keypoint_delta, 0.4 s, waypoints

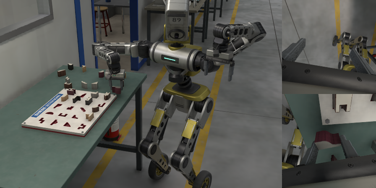R -152 855 1911, 3 98 22, -99 0 12, 53. L 352 613 1503, 0 100 0, -80 0 60, 110. Base. Camera 907, 0 42 91, 100 1 0

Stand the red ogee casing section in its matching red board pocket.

R500462500490500501510500498 L500500500
